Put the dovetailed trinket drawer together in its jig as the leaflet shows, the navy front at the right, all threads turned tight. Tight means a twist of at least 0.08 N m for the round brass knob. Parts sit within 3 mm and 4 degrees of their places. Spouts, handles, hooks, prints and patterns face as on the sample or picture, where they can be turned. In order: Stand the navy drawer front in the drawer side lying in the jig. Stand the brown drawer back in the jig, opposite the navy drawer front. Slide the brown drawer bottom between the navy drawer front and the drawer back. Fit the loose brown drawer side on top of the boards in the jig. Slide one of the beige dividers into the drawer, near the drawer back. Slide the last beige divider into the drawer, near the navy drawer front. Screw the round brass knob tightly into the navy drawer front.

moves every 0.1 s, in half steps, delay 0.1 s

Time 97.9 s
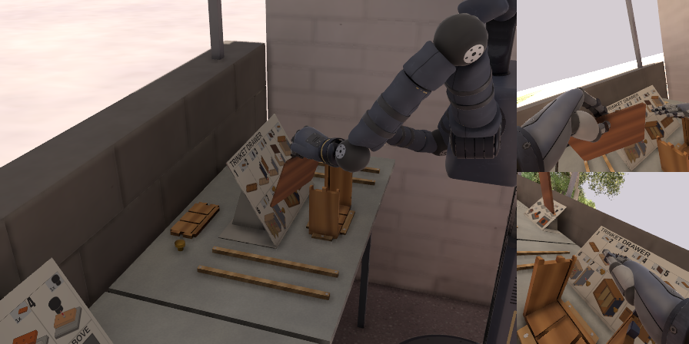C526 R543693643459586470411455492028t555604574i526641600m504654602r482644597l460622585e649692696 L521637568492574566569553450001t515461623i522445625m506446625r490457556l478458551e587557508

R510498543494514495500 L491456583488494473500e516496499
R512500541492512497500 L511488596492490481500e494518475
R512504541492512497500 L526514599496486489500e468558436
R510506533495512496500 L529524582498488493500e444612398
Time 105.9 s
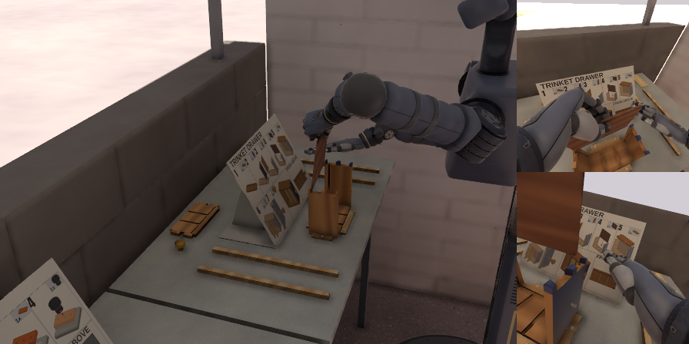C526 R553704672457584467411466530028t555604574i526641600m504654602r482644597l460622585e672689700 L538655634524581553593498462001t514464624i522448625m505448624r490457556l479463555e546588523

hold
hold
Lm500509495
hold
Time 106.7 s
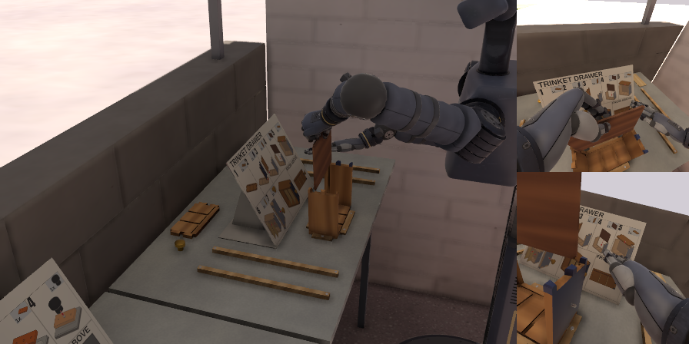C526 R553704673457584467411466530028t555604574i526641600m504654602r482644597l460622585e672689700 L538656634527580554592495461001t513464624i522448625m504448624r490457556l478463557e546588523

L501500498499500502500
L501500496496498505500
L501500496496496505500
L501500496496496505500
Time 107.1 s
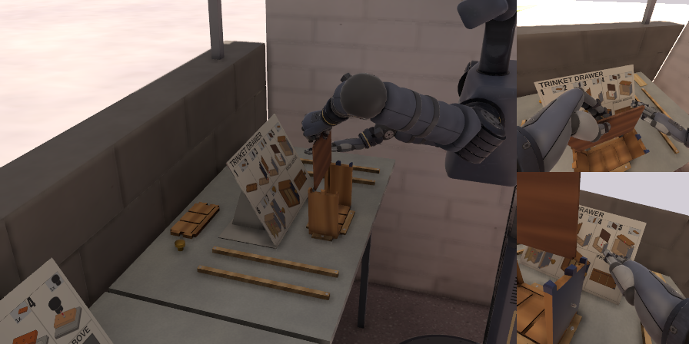C526 R553704673457584467411466530028t555604574i526641600m504654602r482644597l460622585e672689700 L538656633524581553593497462001t513464624i522448625m504448624r490457556l478463557e547588523

L501504496
L501506498
L498506499
L500506500
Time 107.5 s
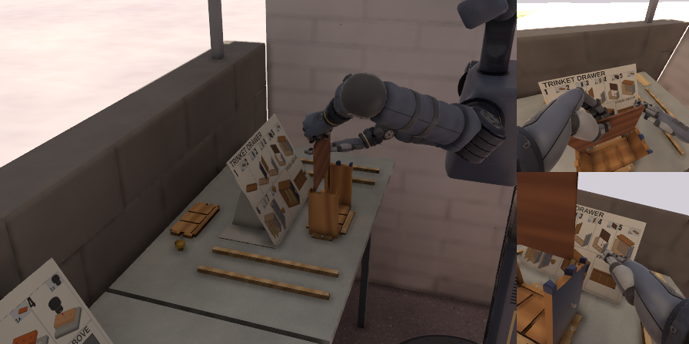C526 R553704673457584467411466530028t555604574i526641600m504654602r482644597l460622585e672689700 L538657633522582552593498464001t513464624i522448625m504448624r490456556l478463557e546588523

L502508501497500500500
L502508504
L501508506497500500500
L500510503497500500500
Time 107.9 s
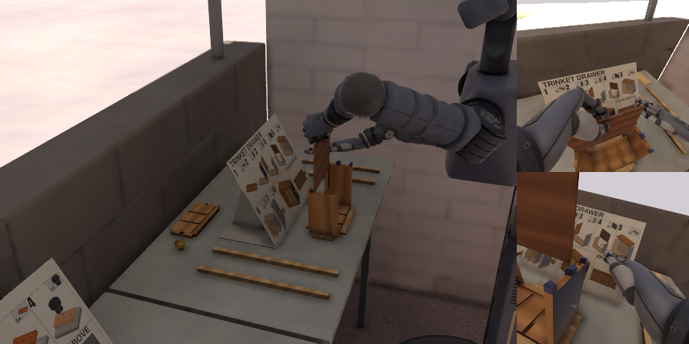C526 R553704673457584467411466530028t555604574i526641600m504654602r482644597l460622585e672689700 L538658633522584550593498464001t513464624i522448625m504448624r490457556l479463556e546588526

hold
L500506500
L500504500
hold
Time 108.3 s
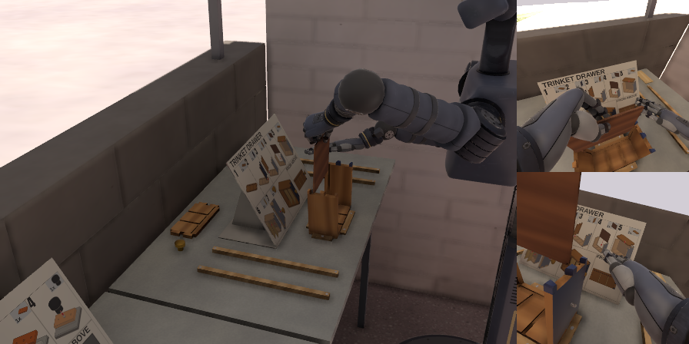C526 R553704673457584467411466530028t555604574i526641600m504654602r482644597l460622585e672689700 L538658634521585549593498464001t513464624i522448625m504448624r490457556l479463556e546587527

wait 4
L500496500
L500488500
L500476500
L500468500
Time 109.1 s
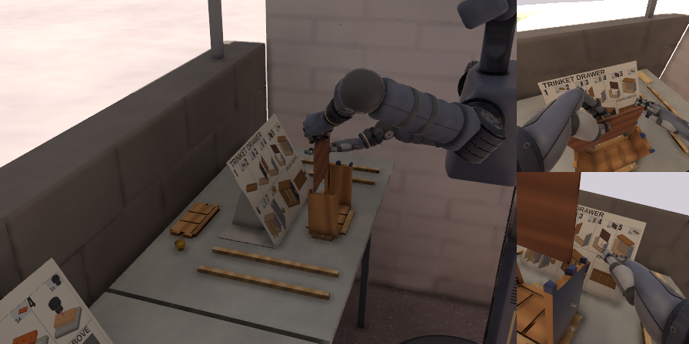C526 R553704673457584467411466530028t555604574i526641600m504654602r482644597l460622585e672689700 L538657634521585549593498464001t513464624i522448625m504448624r490457556l478463557e546586526

L500468500
L503472500e508490493
L500482500
hold
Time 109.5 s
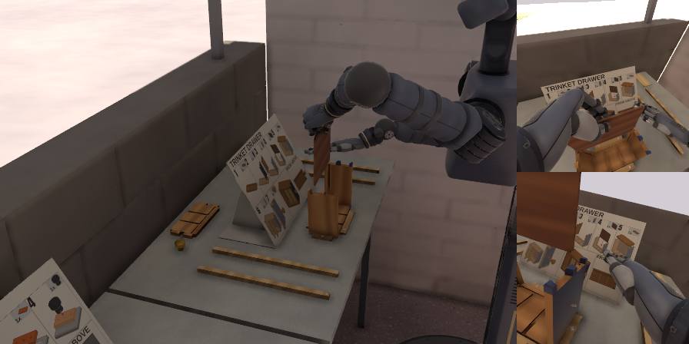C526 R553704673457584467411466530028t555604574i526641600m504654602r482644597l460622585e672689700 L538651634522584550593498464001t513464624i522448625m504448624r490457556l478463557e549583525

L500500500
hold
hold
hold
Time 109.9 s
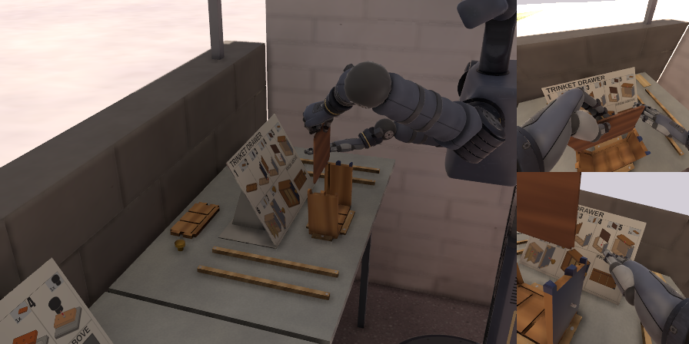C526 R553704673457584467411466530028t555604574i526641600m504654602r482644597l460622585e672689700 L538650634522584550593498464001t513464624i522448625m504448624r490456556l478463557e549583525

hold
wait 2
Rt503498501i500501499m500499501
Rt519481511i499493507m501493506r500493507l500499502
Rt521452530i498479517m502479516r502450523l502483513
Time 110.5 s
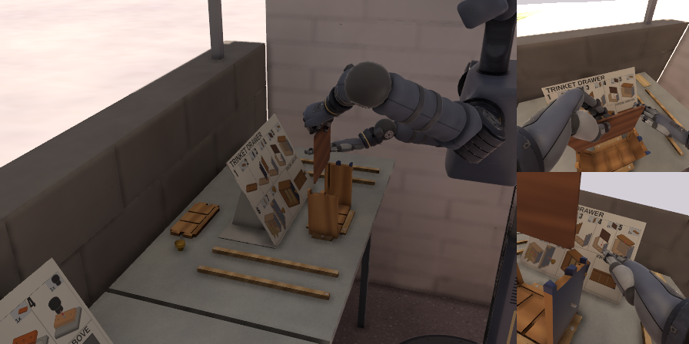C526 R553704673457584467411466530029t557603575i526641600m504653602r482644598l460623585e672689700 L538650634522584550593498464001t513464624i522448625m504448624r490457556l478463557e549583525

Rt500424544i498469522m502466520r506408504l511440515
Rt457409540i498476515m501465516r507409465l518420486
Rt441426522i499483509m501473508r505446451l514438461
Rt457455505r502485466l512475463
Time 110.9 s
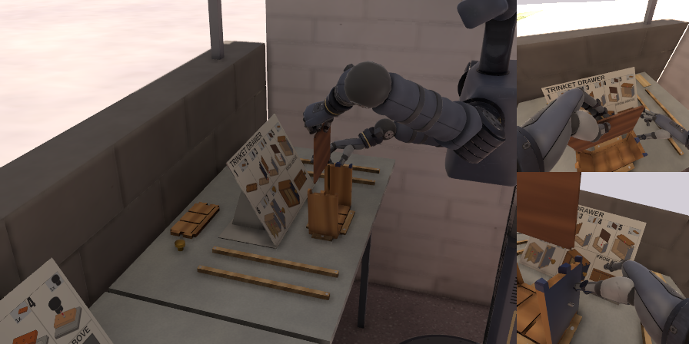C526 R553704673457584467411466530081t551518624i524611622m506616624r489545591l470548591e672689700 L538650634522584550593498464001t513464624i522448625m504448624r490457556l478463557e549583525

Rt482480497
Rt491493498r500500494l502500494
R508478503502494497500t494510500i500489501m500491500r500500495l501500496
R521436508510480493500t495516501i500485501m500487500
